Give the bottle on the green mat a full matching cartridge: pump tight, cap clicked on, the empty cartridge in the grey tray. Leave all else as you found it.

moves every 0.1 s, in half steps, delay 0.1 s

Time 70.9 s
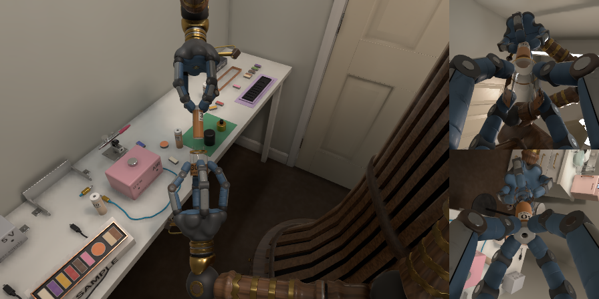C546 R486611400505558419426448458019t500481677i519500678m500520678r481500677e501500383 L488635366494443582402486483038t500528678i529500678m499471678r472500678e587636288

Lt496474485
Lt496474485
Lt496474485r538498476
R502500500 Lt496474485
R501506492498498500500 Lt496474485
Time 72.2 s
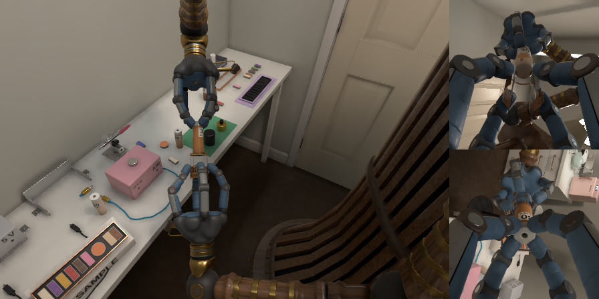C546 R486618391506556417426447459019t500481677i519500678m500520678r481500677e501504380 L488636365494443582402486483038t500528677i529500677m499471678r472500678e587636287

R508534448 Lt496474485
R507530456 Lt496474485r536498478
R507524462 Lt496474485
R506520468 Lt496474485r537498477
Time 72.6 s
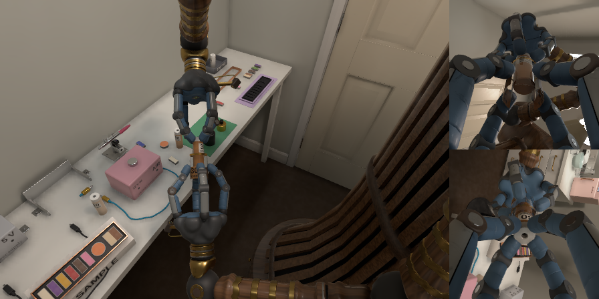C546 R487624382506556417426447459019t500481677i519500678m500520677r481500677e503506375 L488636365494443582402486483038t500528677i529500677m499471678r472500678e587636287

R506520470 Lt496474485
R506514478 Lt496474485
Lt500473484i460500474m501540474r538500474
R504502494
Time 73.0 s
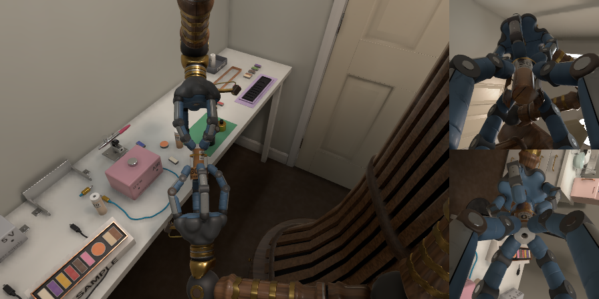C546 R487626379506556417426447459019t500481677i519500677m500520677r481500677e504507373 L488636364494443582402486483037t500528677i529500677m499471678r472500678e587636287

R504498500
R504496504
R504494506
R502496504
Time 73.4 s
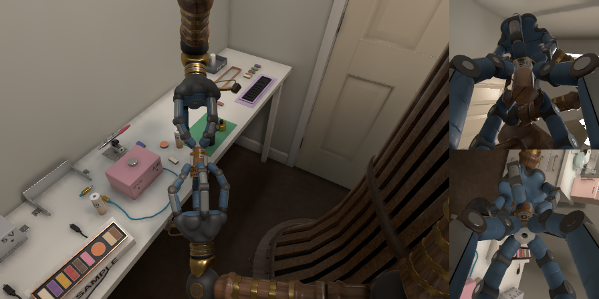C546 R487625380506556417426447459019t500481677i519500677m500520678r481500677e503507374 L488635366494443582402486483038t500528677i529499677m499471678r472500678e587636288

hold
hold
R504498502t500523486i467500477m500467477r533500477
Rt500510495i485500492m500485492r515500492
Rt500499500i500500501m500500501r500500501
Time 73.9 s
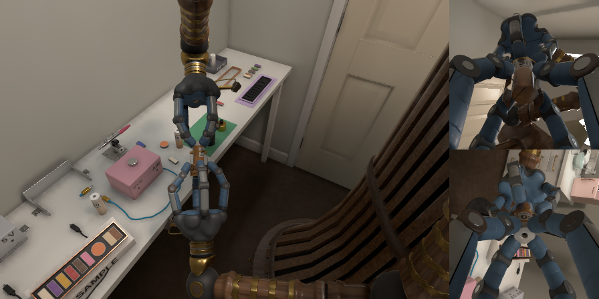C546 R487625381506556417426447459019t500481677i519500678m500520678r481500677e503507374 L488635366494443582402486483038t500528677i529499678m499471678r472500678e587636288

R502498502i501500500m500501500r499500500
Rt500499499i501500499m500501499r499500499
Rt500499499i501500499m500502499r499500499
Rt500496499i504500499m500504499r496500499
Rt500488500i512500500m500512500r488500500
Rt500483502i518500501m500515501r482500501
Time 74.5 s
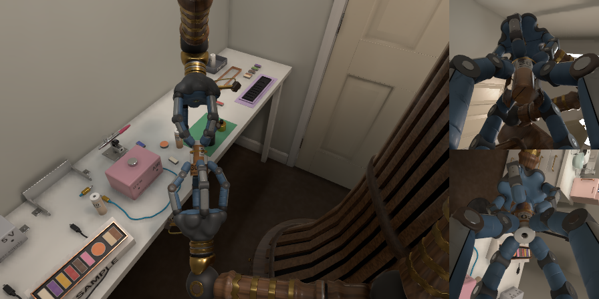C546 R487625381506556417426447459026t500477677i523500678m500524678r477500677e503507374 L488635366494443582402486483038t500528677i529499678m499471678r472500678e587636288

Rt500488501i513500501r487500501
Rt500494501r493500501
R504496504
R503486518
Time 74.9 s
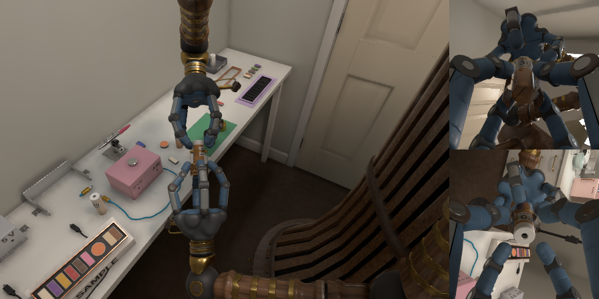C546 R487625381506556417426447459055t500462678i538500678m500537678r462500678e503507374 L488635366494443582402486483038t500528677i529499678m499471678r472500678e587636288

R501476538
R503476564506500500500e490498521
R508484583512498501500
R514508585520498502500
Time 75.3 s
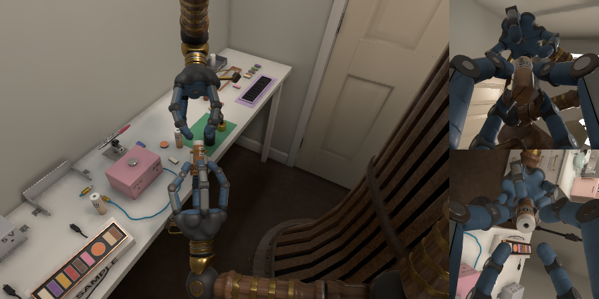C546 R487621389506558418426448458057t500461679i539500679m500538679r461500678e502505377 L488635366494443582402486483038t500528677i529499678m499471678r472500678e587636288

R518530586530498504500
R522540584532498504500
R524542584532496502500
R524544586534496503500
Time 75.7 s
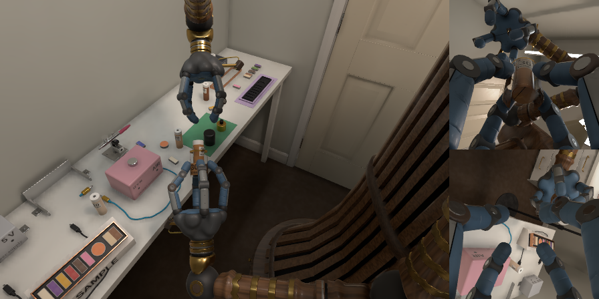C546 R490626409506572431428455447057t500461679i539500679m500538679r461500678e501509379 L488635366494443582402486483038t500528677i529499678m499471678r472500678e587636288

R522544586534498505500
R522544586534498505500e503550482
R522544586536498505500e506554480
R522544584536498505500
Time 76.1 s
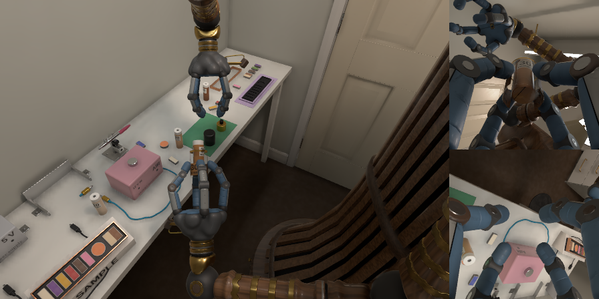C546 R495637428505587451430468436057t500461679i539500679m500538679r461500678e500518377 L488635366494443582402486483038t500528677i529499678m499471678r472500678e587636288

R522544584534498505500
R524546586534496505500
R522546586534496505500
R522548582534498505500
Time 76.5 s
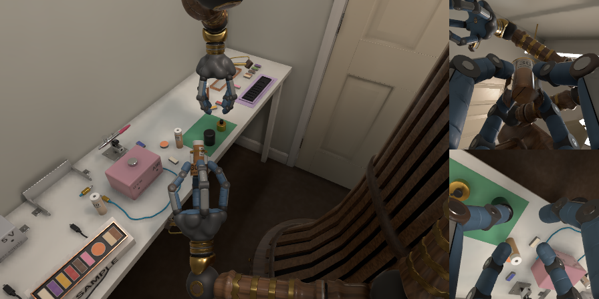C546 R499647448503597474433483428057t500461679i539500679m500538679r461500678e501529375 L488635366494443582402486483038t500528677i529499678m499471678r472500678e587636288

R522552578532498504500
R518564560526498504500
R511574539518500503500e516576495
R506564521510500501500e514562499
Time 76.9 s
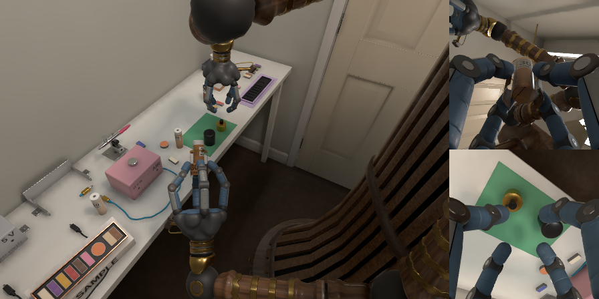C546 R503659465501600495434497425057t500461679i539500679m500538679r461500678e503543375 L488635366494443582402486483038t500528677i529499678m499471678r472500678e587636288

R504546506e508536501
R504524500e504516500
Re502506498
hold
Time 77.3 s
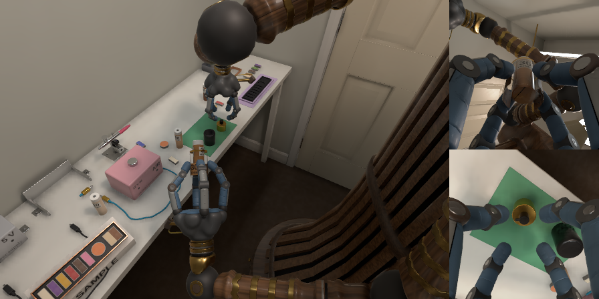C546 R504669468501600499434500425057t500461679i539500679m500538679r461500678e504552376 L488635366494443582402486483038t500528677i529499678m499471678r472500678e587636288

hold
R500520500
R500540500
R502550502502500502500
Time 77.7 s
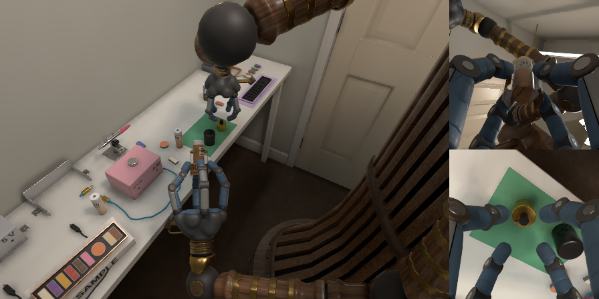C546 R504671468501600500434500425057t500461679i539500679m500538679r461500678e505553376 L488635366494443582402486483038t500528677i529499678m499471678r472500678e587636288

R502552502
R502548500
R502538502
R502522500
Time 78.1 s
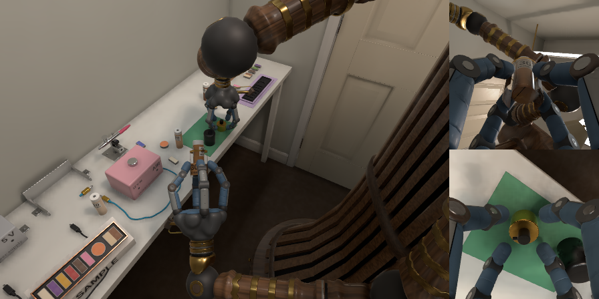C546 R503683468500600500434500425057t500461679i539500679m500538679r461500678e506560378 L488635366494443582402486483038t500528677i529499678m499471678r472500678e587636288

hold
hold
hold
Rt500505500i496500500m500495500r504500500
hold
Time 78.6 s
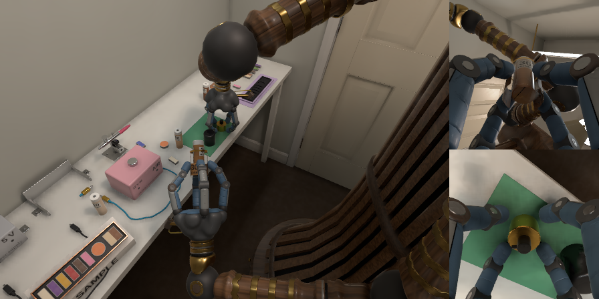C546 R503686468500600500434500425057t500461679i539500679m500538679r461500678e506562378 L488635366494443582402486483038t500528677i529499678m499471678r472500678e587636288

Rt500505500i496500500r504500500 Li460502474m502540474r538499475
Rt500505500i496500500m500495500r504500500
Rt500505500i496500500m500495500r504500500
Rt500505500i496500500m500495500r504500500
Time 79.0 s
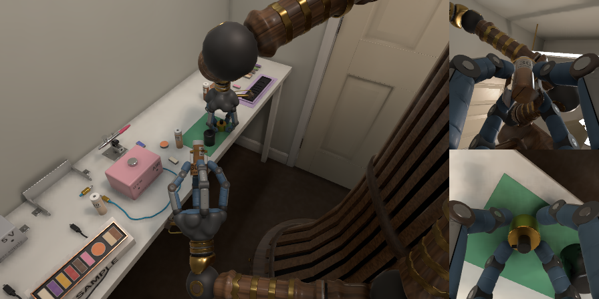C546 R503686468500600500434500425046t500468679i534500679m500533679r466500679e506562378 L488635366494443582402486483038t500528677i529500678m500471678r472500678e587636288

Rt500505500i496500500m500495500r504500500
Rt500505500i496500500m500495500r504500500
Rt500500499i495500500m501500500r504500500
Rt500499499i495500500m500500499r505500500
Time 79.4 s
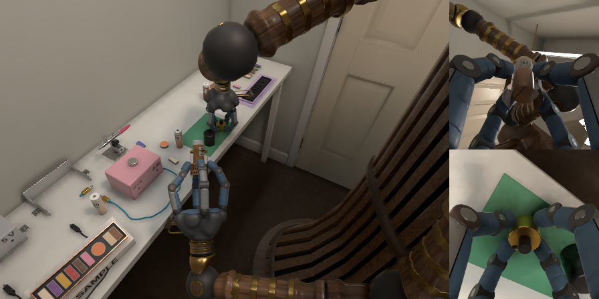C546 R503686468500600500434500425037t500472679i530500679m500529679r470500679e506562378 L488635366494443582402486483038t500528677i529500678m500471678r472500678e587636288

Rt500502499i499500500m500497499r500501500
Rt500511496i487500494m500484494r512500494
Rt500519491i475500486m500472486r525500486
Rt500525486i466500478m500464478r533500479
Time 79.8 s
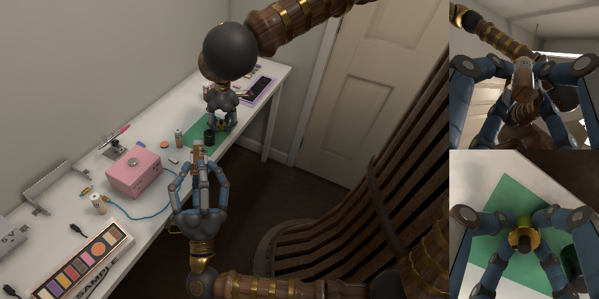C546 R503686468500600500434500425035t500473679i528500679m500528679r472500679e506562378 L488635366494443582402486483038t500528677i529500678m500471678r472500678e587636288

R502490500t500522488i470500482m500468481r529500483
R502474500t500517491i477500487m500475486r522500488
R502452500
R504430502m500474486 Li459500473m501540474
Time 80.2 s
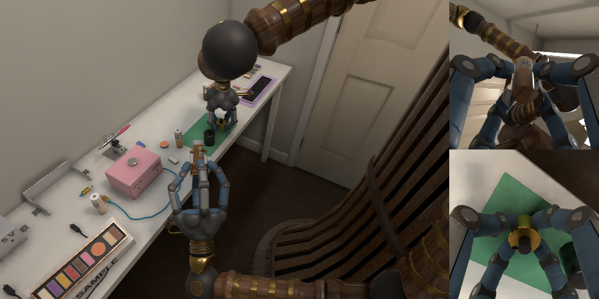C546 R503683468500600501434500425033t500474678i527500678m500527679r474500678e506560378 L488635366494443582402486483038t500528677i529500678m500471678r472500678e587636288

R502416496496502500500t500518491i476500487m500473485r524500487
R497408486492502499500t500520489i473501484m500469482r527500484e489438489
R492412469486502497500t500522487i470501481m500466479r530500482
R488422447478502496500t500524486i468501480m500465478r531500481
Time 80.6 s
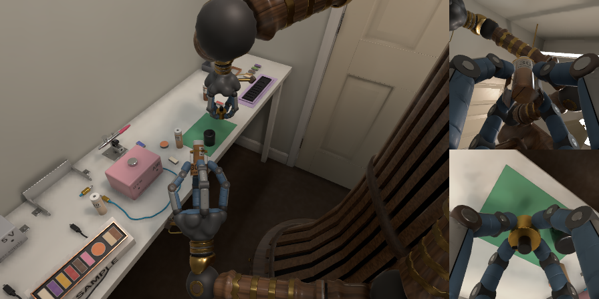C546 R503665466499600498434498425033t500474678i527500678m500527679r474500678e504548375 L488635366494443582402486483038t500528677i529500678m499471678r472500678e587636288

R485434433472502496500
R484442427468502496500t500523487i469500481
R482444422466502495500
R482446422466502495500
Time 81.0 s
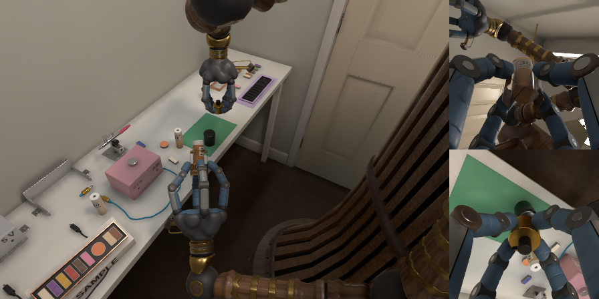C546 R500650451501598479432486428033t500475678i526500678m500527679r474500678e501532375 L488635366494443582402486483038t500528677i529500678m499471678r472500678e587636288

R482446422466502495500e493448517
R480446420466502497500e495454518
R480446420466504497500e497454514
R482448420464504495500
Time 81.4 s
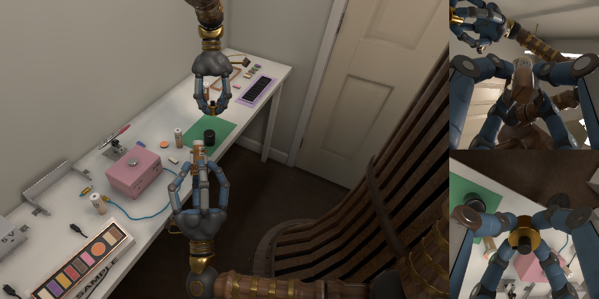C546 R496639435503591459431473433033t500475678i526500678m500527679r474500678e501519376 L488635366494443582402486483038t500528677i529500678m499471678r472500678e587636288

R482448420464502495500
R480446420466502497500
R482448420466502497500
R482448420464502495500
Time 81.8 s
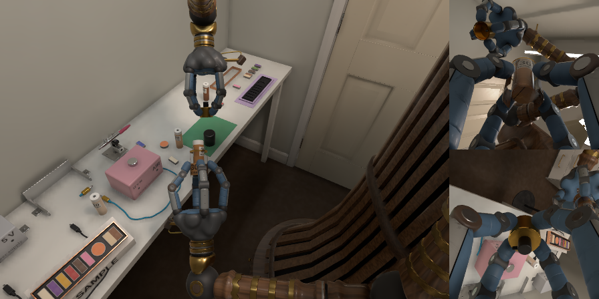C546 R490626414504577436428458445033t500475678i526500678m500527679r474500678e501508378 L488635366494443582402486483038t500528677i529500678m499471678r472500678e587636288

R486460419468502496500
R490482419476502498500
R495500429484502499500
R500512450t500524486i469501481m500464477
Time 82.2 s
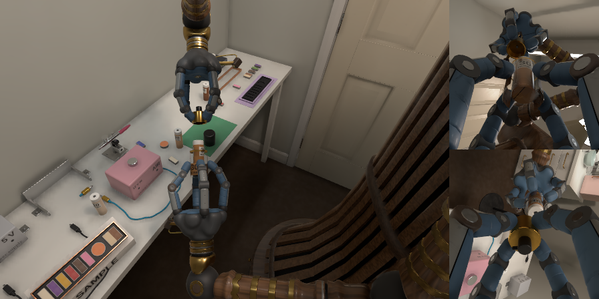C546 R487617398505562422426450455033t500475678i526500678m500527679r474500678e502502379 L488635366494443582402486483038t500528677i529500678m499471678r472500678e587636288

R502514472496500500500t500521488i472501484m500467480r527500484
R503506490t500519489i476501486m500470482r524500486
Rt500517491i479501489m500473485r521500489
hold
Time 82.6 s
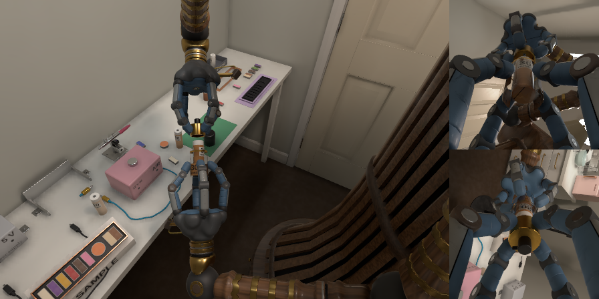C546 R487620388505558419426448458033t500475678i526500678m500527679r473500678e503503377 L488635366494443582402486483038t500528677i529500678m499471678r472500678e587636288

hold
hold
R506504494500506504500
R511508489499510508500
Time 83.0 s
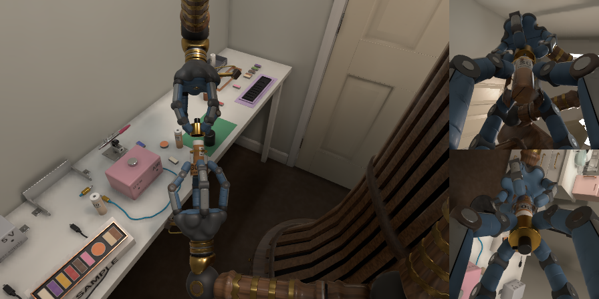C546 R486620388504558418426447459033t500475678i527500678m500527679r473500678e503503377 L488635366494443582402486483038t500528677i529500678m499471678r472500678e587636288

R513510487499512510500
R513510487501512510500
R511508489501510508500
R509506491500508506500
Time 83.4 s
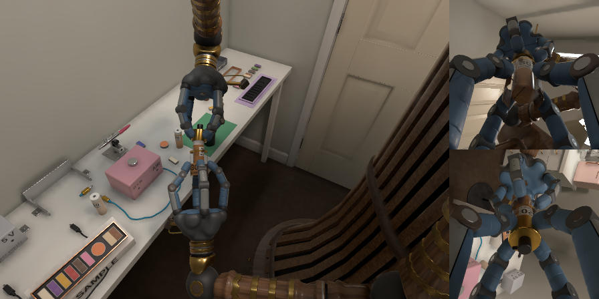C546 R488622384493558419426442465033t500475678i527500678m500527679r473500678e504503375 L488635366494443582402486483038t500528677i529500678m499471678r472500678e587636288

R507506492
R504504496
R500502498m501472484
R498502500
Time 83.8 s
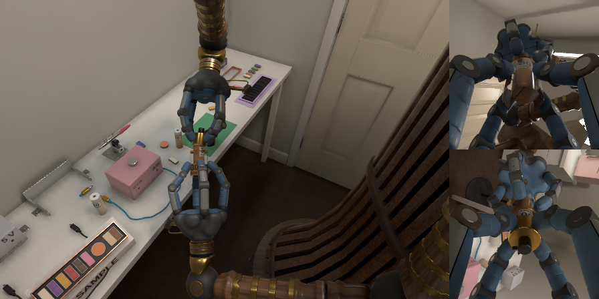C546 R489623383490557419426441468033t500475678i527500678m499527679r473500678e504503374 L488635366494443582402486483038t500528677i529500678m499471678r472500678e587636288

R496500500
R496500500500498498500
R496500500500492494500
R494500500499486492500
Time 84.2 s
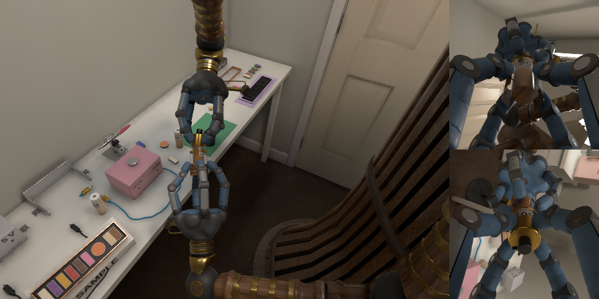C546 R487624382491558419426441467033t500475678i527500678m500527679r473500678e504503374 L488635366494443582402486483038t500528677i529500678m499471678r472500678e587636288

R496500500499486490500
R498502500501488490500t500520489i476501487m500469481r524500487 L504498502500502500500
R502502496500492494500t500519490i478501488m500470482r522499489
R506504494t500518491i479501490m500472484r520499490 L504496502
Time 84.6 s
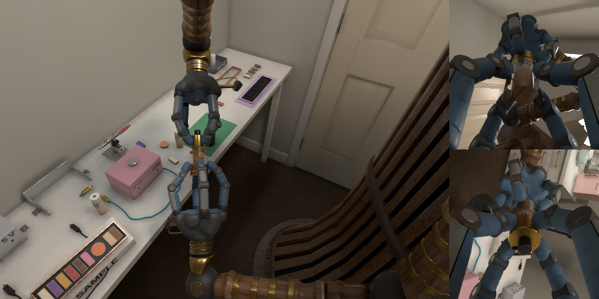C546 R487624382504558418426447459033t500475678i527500678m500527679r474500678e504505374 L488635366494443582402487484038t500528677i529500678m499471678r472500678e587636288

hold
Rt500519489i478501488m500471482r522500488
Rt500522487i474501485m500468479r525500486
Rt500524486i471501483m500465477r528500484
Rt500524486i470501482m500463476r530500483 L502496504500496506500
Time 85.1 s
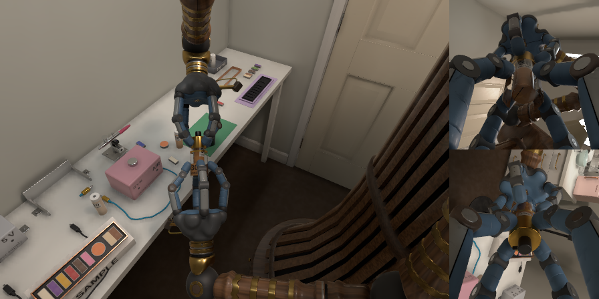C546 R487625381505558418426448459033t500475678i527500678m500527679r474500678e504505373 L488635366494443582402486484038t500528677i529500678m499471678r472500678e587636288

R504500500499508488500 L504496502499476534500
R504500500500518476500e498504500 L504496502497456564500
R502500500502522472500 L502496504494446578500
R502500500502520470500t500522487i473501485m500466479r526499486 L504496504496444580500
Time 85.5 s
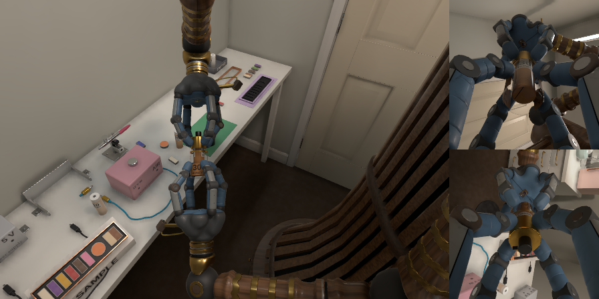C546 R487625381505557418419455464032t500475678i527500678m500527679r474500678e504506374 L488635366494443582413462467038t500528677i529499678m499471678r472500678e587636289

R502500500500520470500t500524485i470501482m500463476r529499483 L504496502496446578500
R502498500500522470500 L504496504494446578500
R502498500502522470500 L504496504494446578500
R504500500502520472500t500522487i473501485m499466479r526499486 L504498504496448578500
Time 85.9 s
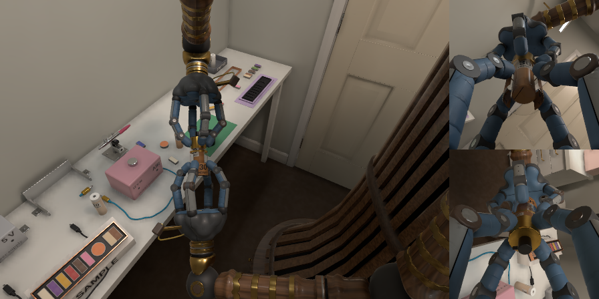C546 R487625381505557418404479480032t500475678i527500678m500527679r474500678e503504375 L488635366494443582479421443038t500528677i529499678m499471678r472500678e588637291

R502500500502520472500t500524486i470501483m499463476r529499484e503514488 L504498504496448578500e491500509
R502498500502520472500e508524475 L504498504494448576500
R502498498502520474500r529499483 L504498502494448576500
R502498498500520474500m500463476 L504498502494448576500
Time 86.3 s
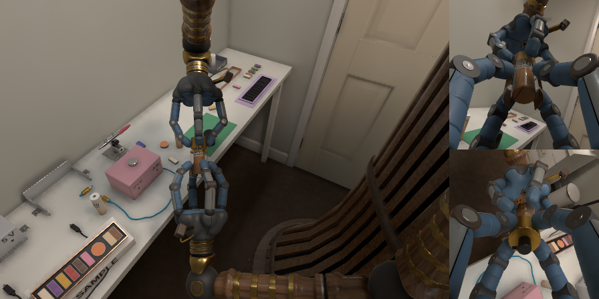C546 R487625381505558418400498493032t500475678i526500678m500527678r474500678e504506372 L488635366495442582541424449038t500528677i529499678m499471678r472500678e588637292

R502498502500520472500 L504498504494448576500
R502498502500520472500 L504498506494448576500
R502498500502520472500 L502498504494450576500
R502498500502520472500 L502500504494450576500
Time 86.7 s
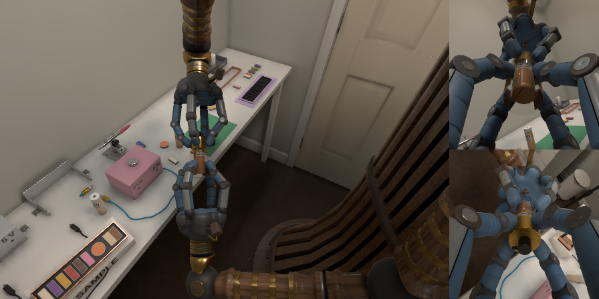C546 R487625381504557418403523511032t500475678i526500678m499527679r473500678e504505374 L488635366495442581594470484038t500528677i529499678m499471678r472500678e588637294

R502498500502520472500 L502500502494448574500
R502498500500520472500 L504498502494448574500
R502498500500520472500e498502504 L504498504492448576500
R502498500502520474500e503510492 L502500504492446576500
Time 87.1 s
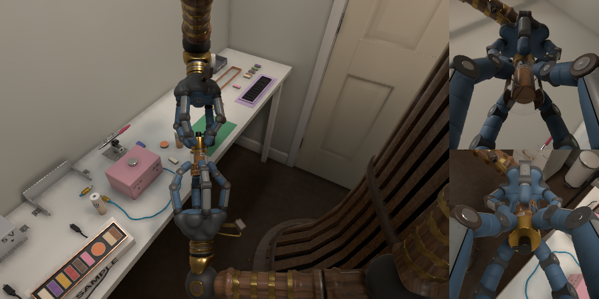C546 R487625381505557418413543525032t500475678i526500678m499527679r473500678e503504375 L488635366496442582593526524038t500528677i529499678m499471678r472500678e588637296

R502498500502520474500e508520477 L502500502494448576500
R502498500500520472500 L502498502494448576500
R502498500500520472500e500508496 L500498502494446574500
R502498500502520474500t500523487i474501485m501466478r526500486 L500498502494448574500
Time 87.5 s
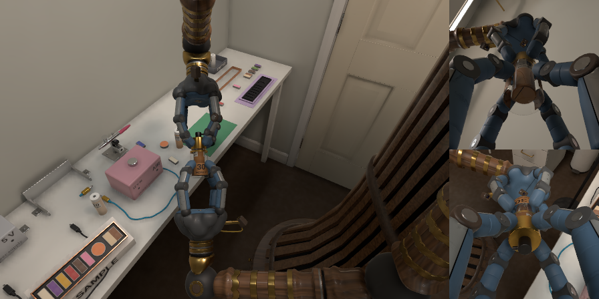C546 R487625380505557418430560538032t500475678i526500678m499527679r474500678e504506373 L488635367495443582547571552038t500528677i529499678m499471678r472500678e588637297

R504498500502518476500t500525485i471501482m500463475r529500483 L502498502493452570500
R504498502499512484500 L502498502495470542500
Ri471501483 L502498502499488514500
R504498502500500500500
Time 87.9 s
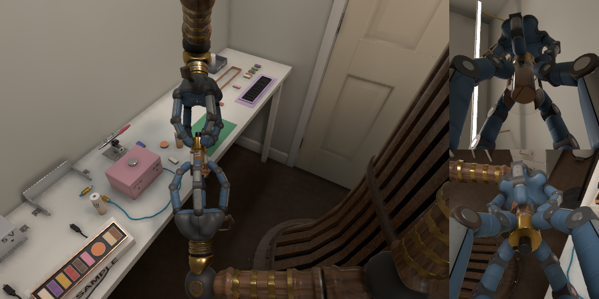C546 R487625380504557418444569546032t500475678i526500678m500527679r474500678e504506373 L488635367495443582501582557038t500528677i529499678m499471678r472500678e588637298

L502498502
R504498500t500519490i477501488m500471483r522499489
Rt500507497i492500497m500489495r508500497
Rt500499500i501500500m500501500r499500500 Li459502473
Rt500499500
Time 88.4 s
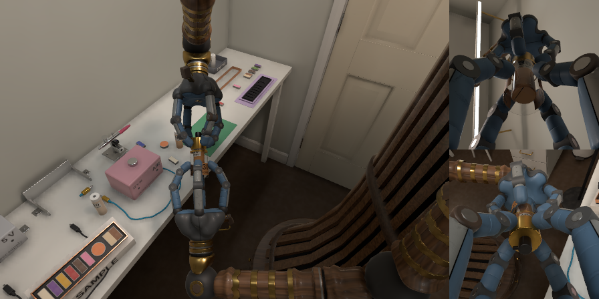C546 R487625380504558418444569546033t500475678i527500679m500528679r473500678e504505373 L488635367495443582499582557038t500528677i529499678m499471678r472500678e588637298

Rt500498499i501500499m500501499r498500499
Rt500498499i501500499m500501499
Rt500494500i505499499m500504499r494499500
Rt500492501i509499500m500507500r492499501
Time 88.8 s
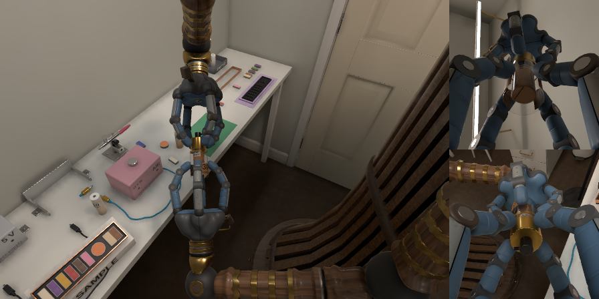C546 R487625380504558418444569546039t500472678i529501679m500531679r471501678e504505373 L488635367495443582499582557038t500528678i529500678m499471678r472500678e588637297

Rt500493501i507499501m500507500
Ri504500501m500503501
R502498502500498504500 L502498502500504494500
R502498502498480528500m500499500 L504498502502524468500
